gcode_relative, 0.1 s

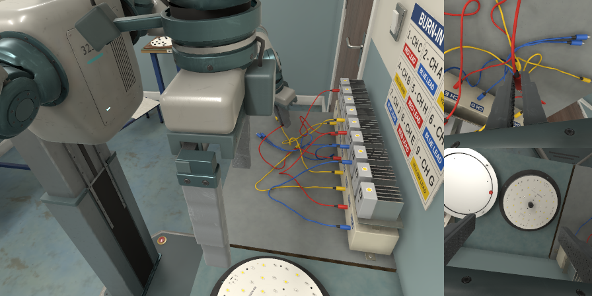R 463 -330 474, 0 0 -100, 0 100 0, 128. L 506 301 157, 23 28 -93, -77 64 0, 11. Base. Camera 521 -538 720, -22 75 -62, 97 21 -9

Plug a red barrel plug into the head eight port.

T2 G91 G1 X9.8 Y-22.8 Z2.8 A0.2 B-0.2 C-2.8 S0.1
